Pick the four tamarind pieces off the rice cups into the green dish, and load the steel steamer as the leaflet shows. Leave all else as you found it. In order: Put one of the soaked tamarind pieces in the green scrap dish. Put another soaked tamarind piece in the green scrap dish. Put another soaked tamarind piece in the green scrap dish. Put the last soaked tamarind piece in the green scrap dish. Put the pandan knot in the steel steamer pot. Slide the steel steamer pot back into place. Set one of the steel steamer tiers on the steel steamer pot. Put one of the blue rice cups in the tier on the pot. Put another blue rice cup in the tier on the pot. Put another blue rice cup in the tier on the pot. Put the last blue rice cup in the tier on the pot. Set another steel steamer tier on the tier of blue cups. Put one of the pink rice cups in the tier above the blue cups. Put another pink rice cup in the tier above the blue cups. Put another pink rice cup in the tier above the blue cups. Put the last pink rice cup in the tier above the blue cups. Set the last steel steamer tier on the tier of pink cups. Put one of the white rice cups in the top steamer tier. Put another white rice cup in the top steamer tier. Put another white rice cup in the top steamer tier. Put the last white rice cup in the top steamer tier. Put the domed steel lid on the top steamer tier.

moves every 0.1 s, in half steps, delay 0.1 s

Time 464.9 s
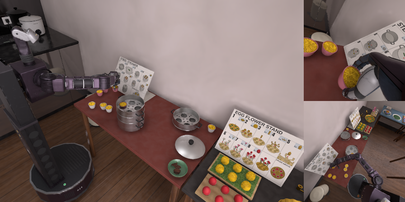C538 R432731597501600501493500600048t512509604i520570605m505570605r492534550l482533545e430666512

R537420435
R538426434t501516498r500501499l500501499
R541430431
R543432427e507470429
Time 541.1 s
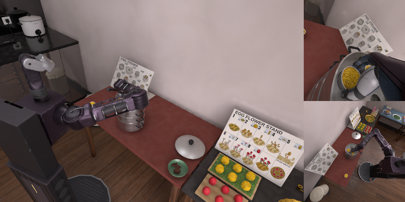C538 R459703518501600501508499600048t513506605i520567605m506566605r492535547l482535543e491642439

R497472500t500497500i500503500m500503500r500499500
R494452500t500495500i500505500m500505500
R483436507500498500500t500486499i499516500m500519500r500500503l500499503
R467430516500494500500t500488499m500516500r500499503
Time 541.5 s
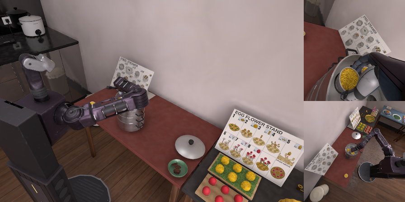C538 R459698518501600501508499600055t513502604i520570605m506569605r492535547l482535543e491640438

R440450532500490500500t500495500i500511500r500499506l501498505e476466543
R418480545500488500500t500502501i500503500l500500503e466474566
R407508551500488500500l500500502e458490581
R407522551500488500500i500499500r500500502l500500501e455502581
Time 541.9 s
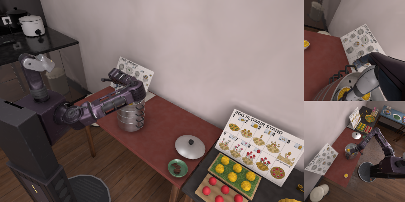C538 R448688524500600501501499600080t512492604i520585606m506585605r492534553l482533547e486633446

R411532549500488500500r500500502l501499502e452510578
R412540548500488500500e449518575
R414546546501488501500l500500501e446524573
R418552545503488500500l500500501
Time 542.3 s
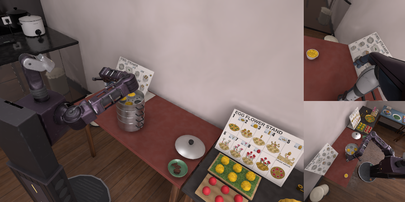C538 R429694535500600500493500600078t513494605i520584606m506585605r492533555l482533549e475635463

R421556545503488500500
R423560542501488499500
R425564540500486500500
R427568540501486501500
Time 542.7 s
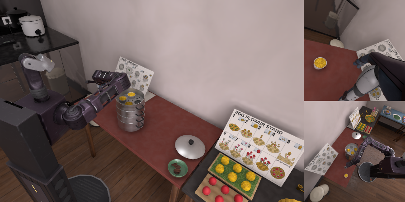C538 R412706544501600500484500599078t513494605i520584606m506585605r492534555l482533550e463643477

R432572538503488500500e433550542
R433576537503488500500
R440574535501488499500
R447574530500490500500
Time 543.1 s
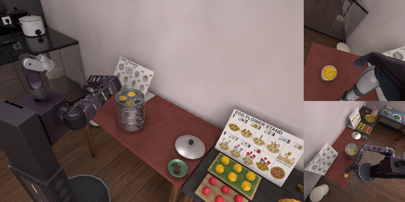C538 R399719552501600500476500597078t513494605i520584606m506585605r492534555l482533550e449654486

R459566522503492500500
R474552514503492500500e470558500
R489532506
hold
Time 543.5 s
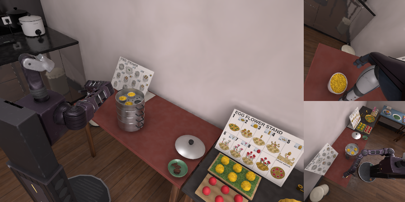C538 R389734557500600500469500595078t513494605i520584606m506585605r492534555l482533550e438666489

hold
R499498499
R499502499t500504500i500496500m500495500
R499526499e494530495
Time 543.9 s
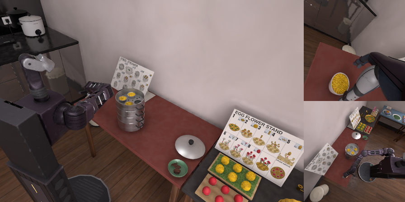C538 R388736558500600501467500595078t513494605i520584606m506585605r492534555l482533550e438668489

R499550499t500504500i500496500m500495500e489558488
R499558499t500503500i500497500m500496500e486564485
R499550499i500499500m500498500e485556487
R499536499t500508501i500497500m500496500r500500499l500500498e488538489
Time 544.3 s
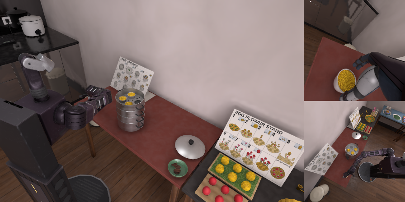C538 R388746558500600500467500595067t513499605i519579606m506579605r492534555l482533550e436678487

R500522497t500501500i501500500m500499500r499500500l501500500e493522493
R500512497t500506500i500497500m500496500r500500499l500500499e497510497
Rt500498500i500499500m500499500r500500501l500500501e499504499
Rt500505500i500496500m500497500r500500499l500500499
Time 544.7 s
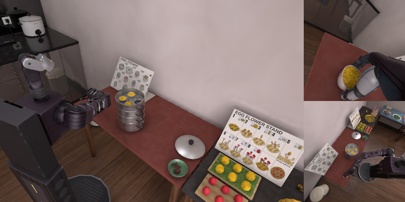C538 R388750558500600501467500595061t513503605i520577606m506576605r492533555l482533549e434683485

Rt500497499i500501500m500503500r500500501l500500501
Rt500500499i500496500m500495500
Rt500501499
Rt500504500
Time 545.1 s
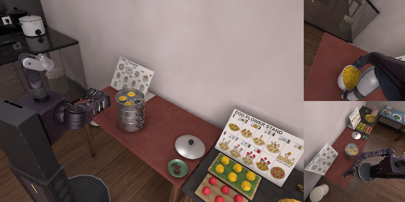C538 R388750558500600501467499595058t513504604i520574606m505573605r492533555l482533550e434683485

Rt500505500i500496500m500495500
Rt500505500i500496500m500495500
Rt500499500i500496500m499500500
Rt500502500i500500499m500499500
R499498499t500509500i500498500m500496499r500500499l500500499
Rt501516499i500495500m500493499r500500497l501500498
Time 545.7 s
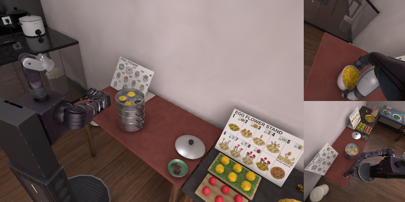C538 R388750558500600501467500595051t513506604i520570605m505570605r492533556l482533550e434683485

Rt501517499i500493500m500492499
R499494499t501516498i499492499m500491498l501500498
R499476499r500500498l500500498
R501454499r500500498l500500498e521482503
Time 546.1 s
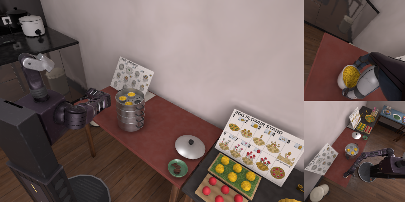C538 R388750558500600501467500595048t513509605i520570605m505569605r492533553l483533548e434683485

R510432495500504500500r500500498l500500498e537472501
R521416489500508500500e549460498
R534406482500508500500t500516498r500500498l500500498e561450495
R543406479500508500500e566444489
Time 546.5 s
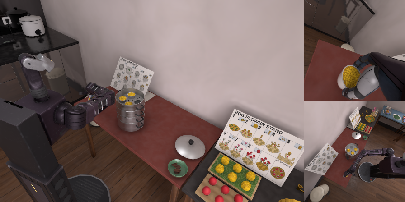C538 R391737557500600501470499595048t513509605i520569605m505569605r492533551l482533546e441677485

R549410474500508500500
R554412473499510499500r500501498l500501499
R561416471497510500500
R562420469499508501500
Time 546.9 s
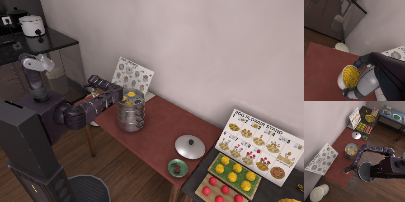C538 R401718552501600502476499597048t513509605i520569605m505569605r492533549l482533544e455667482

R566424468500508500500
R569426467499510499500r499501499l500501499
R573428466497510500500e555454455
R574434464497508500500
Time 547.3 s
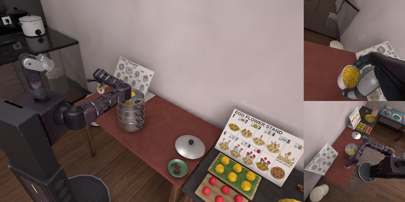C538 R417700545500600501484499599048t513509605i520569605m505569605r492535547l482535543e467658475

R576438463500508500500
R578442463500510500500
R583444461499510499500
R584452459499508499500
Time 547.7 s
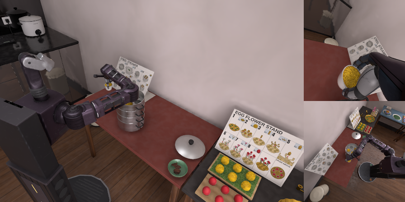C538 R432689539500600501489499599048t513509605i520569605m505569605r491535547l482535543e479651464

R587458459500508500500e538480435
R588464458499508501500e535482433
R588468458500510500500
R591474458500510500500
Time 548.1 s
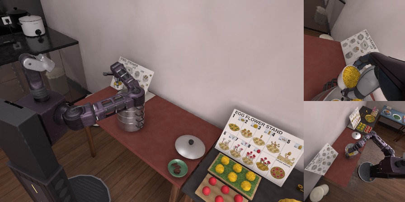C538 R453680529500600501496499600048t513509605i520569605m505569605r491535547l482535543e487647450

R594486457499510499500
R594496457499508499500
R590506459499508499500
R581516460500508500500
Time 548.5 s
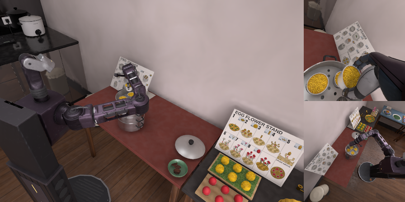C538 R473678521500600501503499600048t513509605i520569605m505569605r491535547l482535543e493648436

R562526469500508500500
R543530479
R522520490499504499500
hold
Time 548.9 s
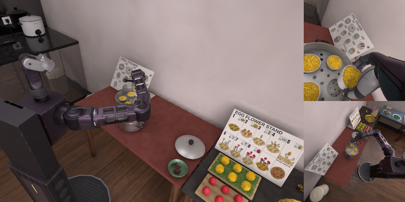C538 R486683515500600501507499600048t513509605i520569605m505569605r491535547l482535543e495651427

hold
hold
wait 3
R496496499
hold
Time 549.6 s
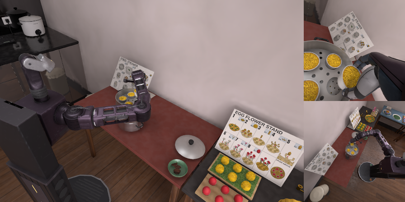C538 R486683515500600500508500600048t513509605i520569605m505569605r491535547l482535543e495651427

hold
R497498500
R497504500
R499526499e501504493
R501550499e502512489
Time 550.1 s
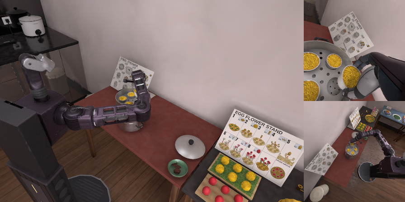C538 R486684515500600500508500600048t513509605i520569605m505569605r491535547l482535543e495651427

R501564499e502518489
R499564499
R497554500
R497542500
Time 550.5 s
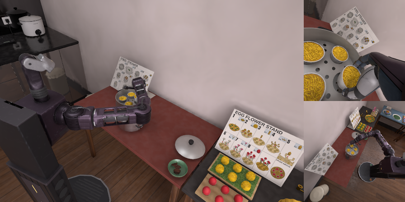C538 R487696515500600500508500600048t513509605i520569605m505569605r491535547l482535543e495655425

R497526500
R499516499
hold
hold
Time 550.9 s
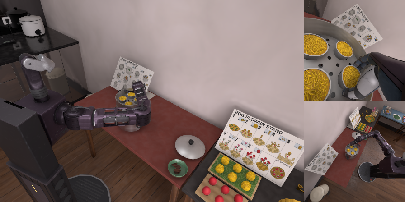C538 R486703515500600500508500600048t513509605i520569605m505569605r491535547l482535543e495657426

hold
R496496499t500508499i500497500m500496499r500501500
R496488499t500501500i500499500m500499500r500500499
R497468500t500498500i500502500m500502500r500499500
R500450497t500496500i500504500m500504500r500499500
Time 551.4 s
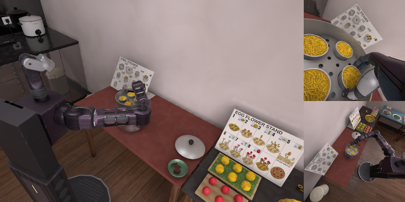C538 R486701515500600500508500600050t513507604i520570605m505569605r491535547l482535543e495657425

R512434487500504500500t500491500i500510500m500511500r500500501l500500501
R531430471500508500500t500491500i500510500r500500505l501498502
R555450453500514500500t500495500i500506500m500506500r500499504l500498504
R575478436500518500500i500501500l500499503
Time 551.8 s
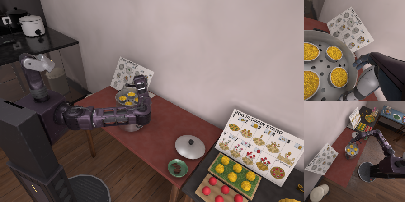C538 R491688511500600501512499599069t513498604i520580605m505579605r492534550l482534544e496653423

R585500428500520500500t500501500i500499500r500501503l500500502
R585514428500520500500r500501503
R582522431500518500500r500500503l500500501
R582528431499518499500r500499502l500500501
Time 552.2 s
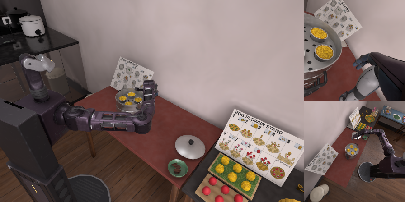C538 R509689497500600501526499596069t513499604i520580605m505580605r492534553l482533547e496654409

R581536433499520499500r500500501l500500501
R580542434500520500500r500500501l501500501
R580546434500520500500l501500501
R578548436500520497500l500500501
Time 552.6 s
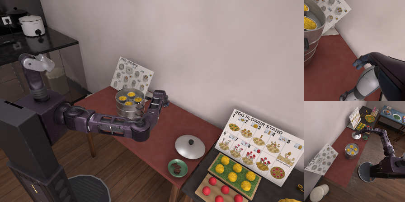C538 R527697482500600501539499592069t513499604i520580605m505580605r492534555l482533548e495655399

R574552440500518497500l500500501
R574558440500518500500l500500501
R571564440500520500500
R570566442499520499500
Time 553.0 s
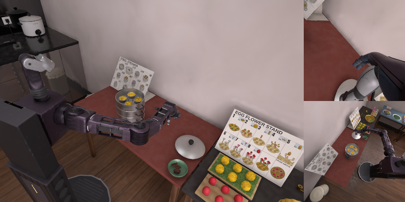C538 R544709470500600501552499586069t513499604i520580605m505580605r492534555l482533549e494657395

R565568448499520499500
R557564454501518499500
R542560465501514499500e506514527
R530550475500512497500
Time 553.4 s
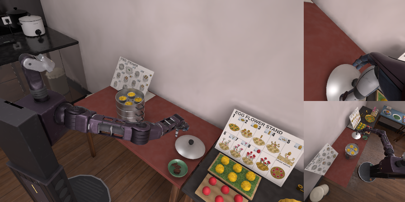C538 R556722460500600501562500579069t513499604i520580605m505580605r492534555l482533550e494660398

R515528489
hold
hold
hold
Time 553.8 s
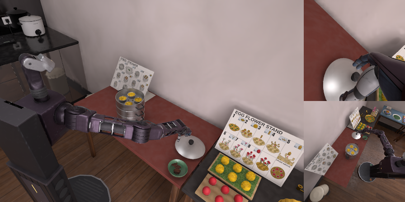C538 R560729456501600501566499575069t513499604i520580605m505580605r492534555l482533550e495662402

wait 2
R497498503
hold
R496498502
hold
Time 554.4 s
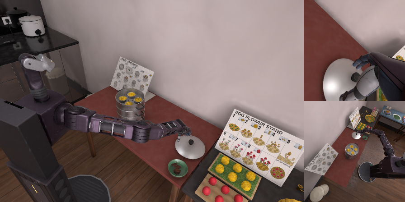C538 R560729457501600501566499575069t513499604i520580605m505580605r492534555l482533550e495662402

hold
B501499500
B505492500
B512480500
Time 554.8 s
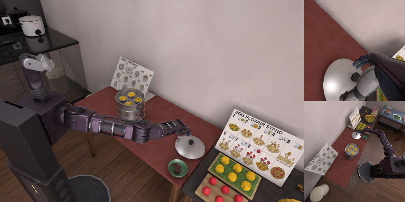C538 R560729457501600501566499575069t513499604i520580605m505580605r492534555l482533550e495662402

B518468501
B521464501
B519468500
B512480500
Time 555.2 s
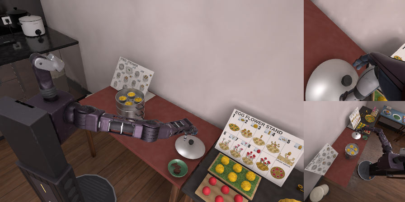C538 R574729459501600501566499575069t513499604i520580605m505580605r492534555l482533550e508662404

hold
hold
R491492498500500500500
hold
